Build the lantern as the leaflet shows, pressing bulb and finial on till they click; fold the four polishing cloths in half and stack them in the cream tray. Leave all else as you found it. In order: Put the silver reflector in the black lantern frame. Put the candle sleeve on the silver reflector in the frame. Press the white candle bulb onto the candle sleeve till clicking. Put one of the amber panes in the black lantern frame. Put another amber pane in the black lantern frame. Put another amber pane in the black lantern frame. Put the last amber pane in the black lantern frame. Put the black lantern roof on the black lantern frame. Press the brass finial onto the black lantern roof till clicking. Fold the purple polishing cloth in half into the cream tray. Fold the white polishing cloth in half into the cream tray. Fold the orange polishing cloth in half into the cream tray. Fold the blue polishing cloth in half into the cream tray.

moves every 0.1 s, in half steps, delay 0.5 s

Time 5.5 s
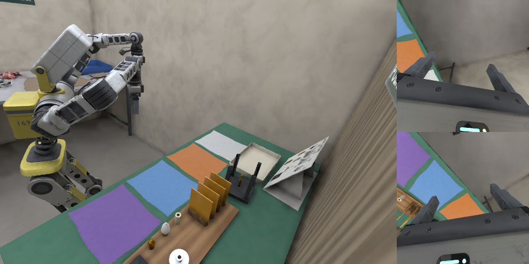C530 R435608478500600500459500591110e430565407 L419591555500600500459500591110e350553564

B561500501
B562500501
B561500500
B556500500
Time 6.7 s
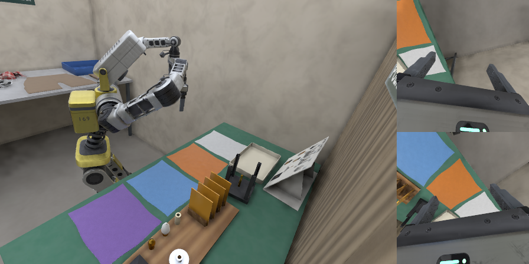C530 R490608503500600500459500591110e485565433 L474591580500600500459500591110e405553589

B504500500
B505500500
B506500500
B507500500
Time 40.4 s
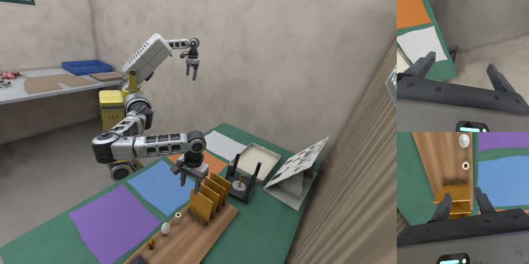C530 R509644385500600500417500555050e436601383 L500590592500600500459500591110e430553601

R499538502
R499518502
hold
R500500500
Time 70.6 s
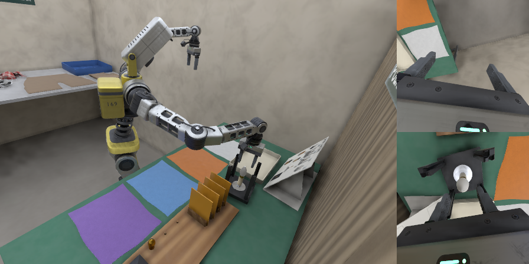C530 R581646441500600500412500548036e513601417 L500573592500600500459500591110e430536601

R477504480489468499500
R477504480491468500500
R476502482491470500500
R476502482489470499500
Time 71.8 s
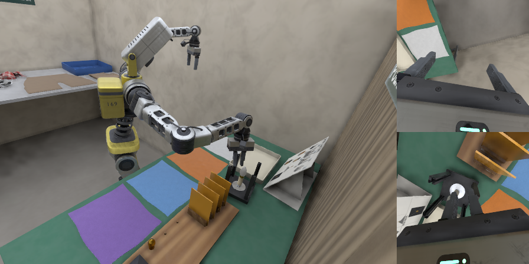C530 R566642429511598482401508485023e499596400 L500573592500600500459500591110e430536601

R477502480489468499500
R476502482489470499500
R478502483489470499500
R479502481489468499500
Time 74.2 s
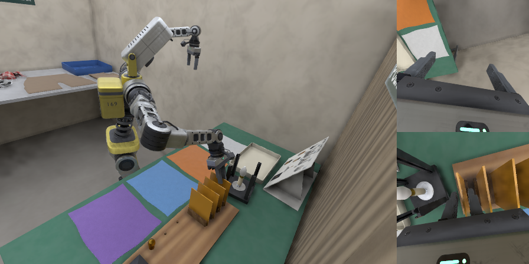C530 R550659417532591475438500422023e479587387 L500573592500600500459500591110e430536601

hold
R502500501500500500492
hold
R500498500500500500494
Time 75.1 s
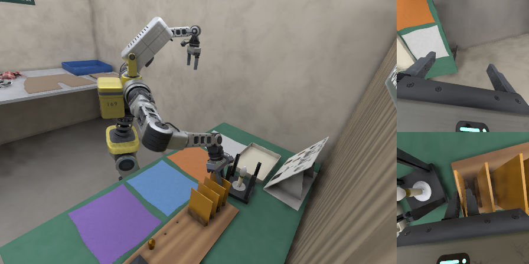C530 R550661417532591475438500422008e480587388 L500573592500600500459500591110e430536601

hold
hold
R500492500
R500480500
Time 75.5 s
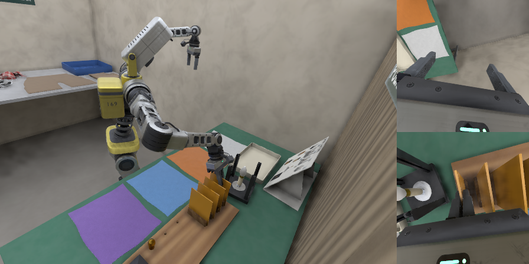C530 R550661417532591475438500422003e480587388 L500573592500600500459500591110e430536601

R500462500
R500448500
R500446500
R500446500
R500434500
R500416500
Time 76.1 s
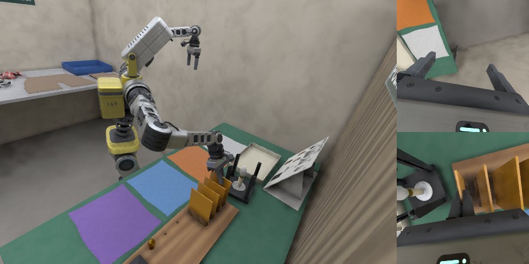C530 R550657417532591475438500422003e479586387 L500573592500600500459500591110e430536601

R500408500
R500406500
R502408501
R503414502500498500500
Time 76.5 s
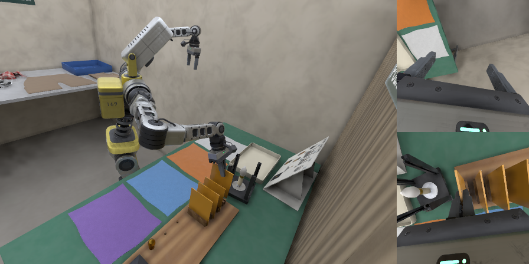C530 R550644417532591475438500422003e476585386 L500573592500600500459500591110e430536601

R511438504500488500500
R521464507500478500500
R528486511500472500500
R532496513500468500500
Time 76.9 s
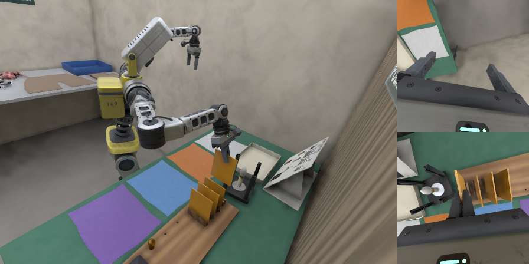C530 R550623417532591475438500422003e477585387 L500573592500600500459500591110e430536601

R533500514499468497500
R533500514501468498500
R532500513500466500500
R531500515500466500500
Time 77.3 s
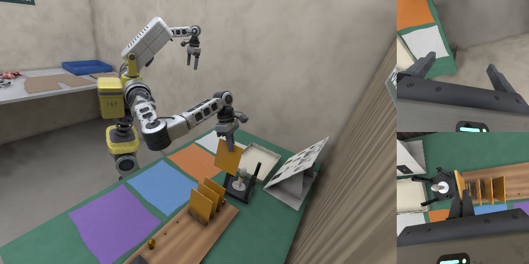C530 R554614418535592480450500414003e481586388 L500573592500600500459500591110e430536601

R531500515500466500500
R531500515500466500500
R531498515501468498500
R531498515501468498500
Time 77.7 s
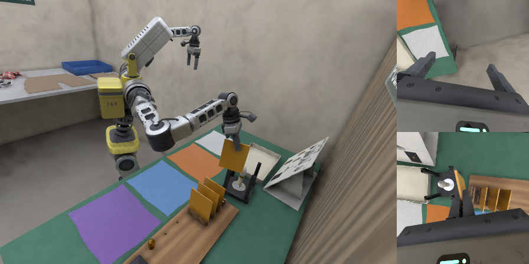C530 R561614421539592489473500404003e484588389 L500573592500600500459500591110e430536601

R531500515500466500500
R530500512498466499500
R530500512498468499500e520502514 Le500500500
R529500514500468500500
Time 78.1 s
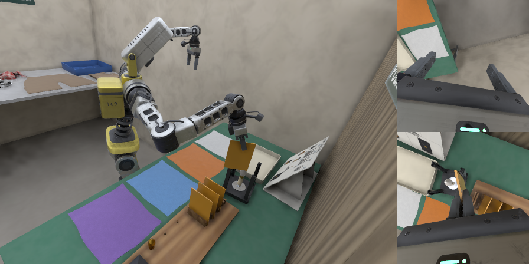C530 R568614424540591500498500400003e488590391 L500573592500600500459500591110e430536601

R529498514501466498500
R529500514500466500500
R529500514500466500500
R528500516500468500500
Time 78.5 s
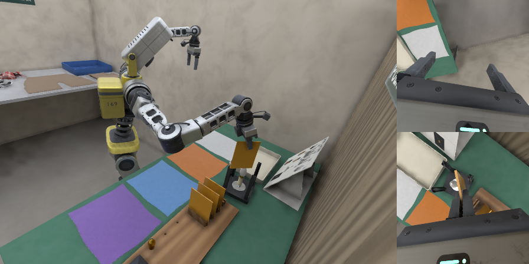C530 R575614427539591509524500403003e493591395 L500573592500600500459500591110e430536601

R529498514500468500500
R529498514500466500500
R527500513501466498500
R528500511499468497500
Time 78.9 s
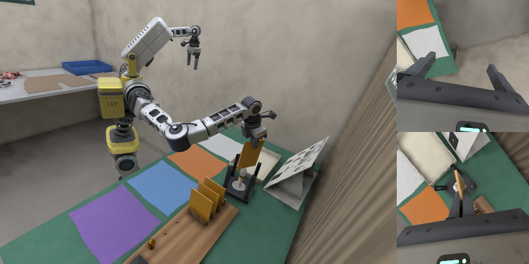C530 R581614430535591520548500412003e499592399 L500573592500600500459500591110e430536601

R528500511498468499500
R527500513500466500500
R525502512500468500500 L500500500
R522506510498474499500
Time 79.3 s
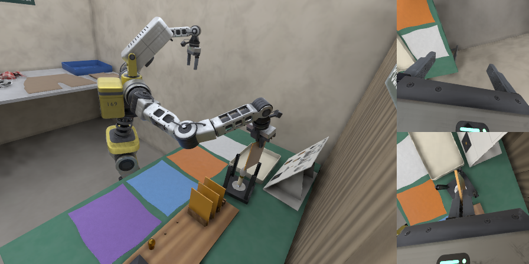C530 R588614434529591528568501427003e506593407 L500573592500600500459500591110e430536601

R512516507498486499500
R503522502
R501518498500500500500
hold
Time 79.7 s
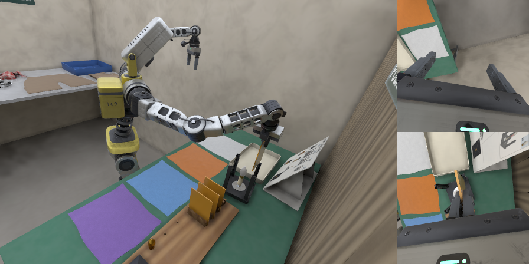C530 R594614436522591535584501446003e514590417 L500573592500600500458500591110e430536601

hold
hold
hold
hold
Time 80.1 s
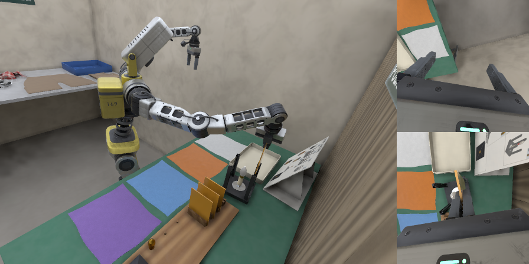C530 R595618437520591536587500451003e516590420 L500573592500600500459500591110e430536601

R500504500
R500508500
R498510499
R498510499
R500510500
R500512500
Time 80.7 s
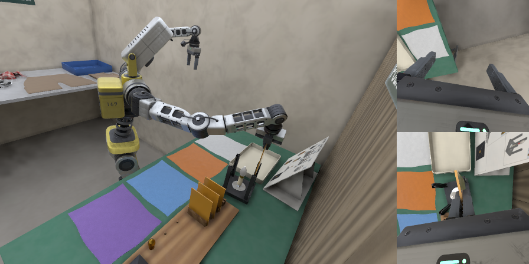C530 R595618437520591536587500451003e516590420 L500573592500600500459500591110e430536601

R500512500
R500510500
R500510500
R500510500
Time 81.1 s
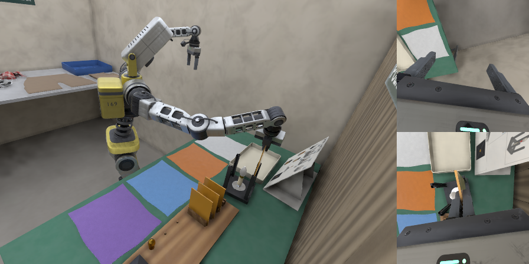C530 R595621437520591536587500451003e515592419 L500573592500600500459500591110e430536601

R500510500
R500510500
R500510500
R500512500
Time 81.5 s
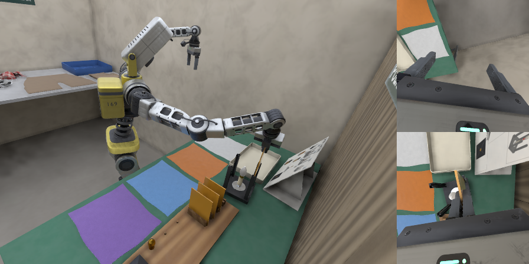C530 R595623437520591536587500451003e515593419 L500573592500600500459500591110e430536601

R500512500
R500510500
R500510500
R500510500
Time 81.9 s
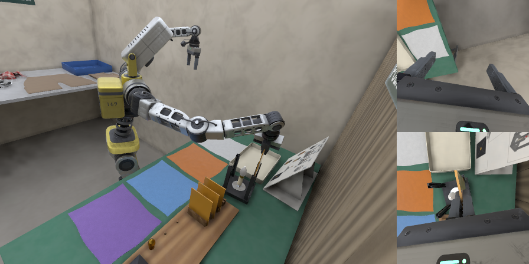C530 R595626437520591536587500451003e515594418 L500573592500600500459500591110e430536601

R500512500
R498512499
R498510499
R500510500
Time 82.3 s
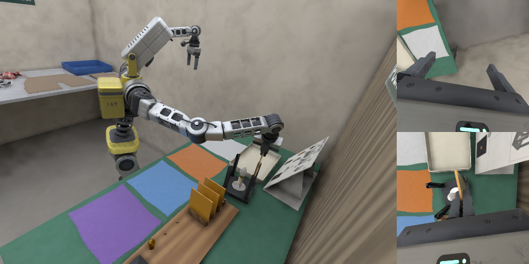C530 R595628437520591536587500451003e514595418 L500573592500600500459500591110e430536601

R500510500
R500510500
R500510500
R500510500
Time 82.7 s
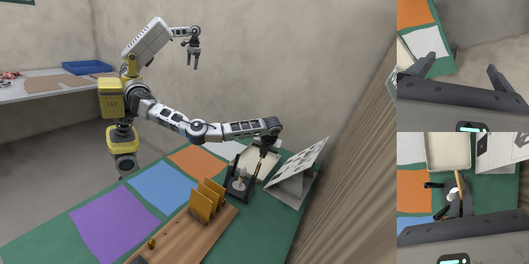C530 R595631437520591536587500451003e514596417 L500573592500600500459500591110e430536601

R500510500
R500512500
R500512500
R500510500
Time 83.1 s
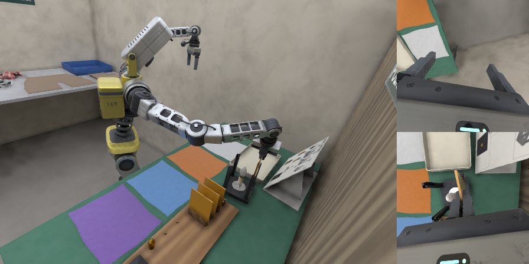C530 R595633437520591536587500451003e514597417 L500573592500600500459500591110e430536601

R500510500
R500510500
R500510500
R499510502
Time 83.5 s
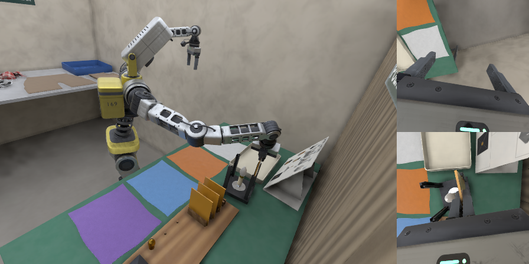C530 R595636437520591536587500451003e513598417 L500573592500600500459500591110e430536601

R499512502
R500510500
R500510500
R500512500
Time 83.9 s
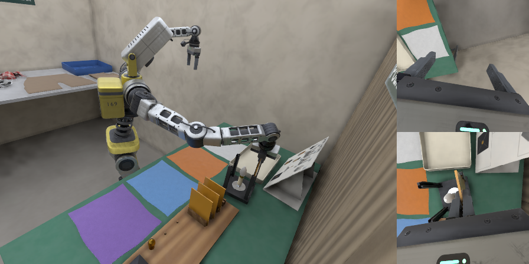C530 R595638437520591536587500451003e513599417 L500573592500600500459500591110e430536601

R500512500
R500510500
R500510500
R500510500
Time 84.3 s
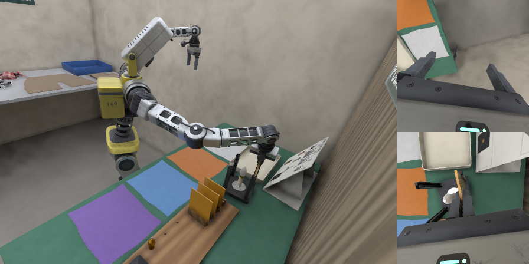C530 R595640437520591536587500451003e513600417 L500573592500600500459500591110e430536601

R500510500
R500510500
R500510500
R498510499
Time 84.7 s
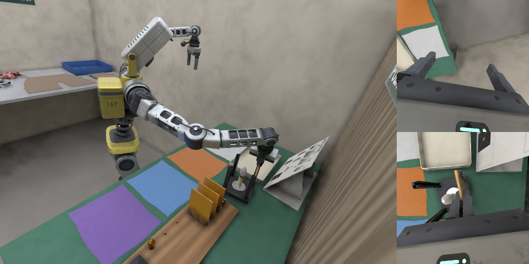C530 R595643437520591536587500451003e513601417 L500573592500600500459500591110e430536601

R498510499
R500510500
R500512500
R500512500
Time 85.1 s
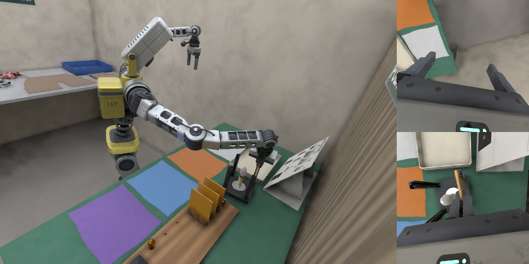C530 R595645437520591536587500451003e513602417 L500573592500600500459500591110e430536601

R500510500
R500510500
R500510500
R500510500
